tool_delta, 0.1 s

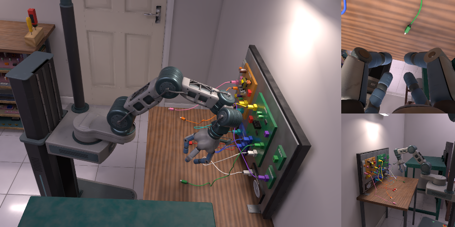R 171 890 838, -41 91 9, -54 -16 -83, 39, tips 0 -29 157, 28 0 158, 0 29 158, -29 0 158. Base. Camera 1068, 6 62 78, 100 -9 0

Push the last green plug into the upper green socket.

R518497537495487522501t500500500i500500500m500500500r500500500 B500500500
